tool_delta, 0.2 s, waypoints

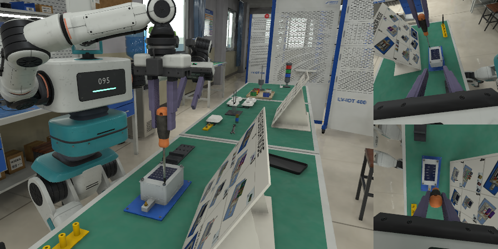R -56 193 643, 0 100 0, 91 0 -42, 33. L -2 199 889, -24 71 -66, -94 0 34, 46. Base. Camera 427, 0 29 96, 100 -1 0

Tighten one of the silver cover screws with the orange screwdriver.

R500499500500500444468 L500500500
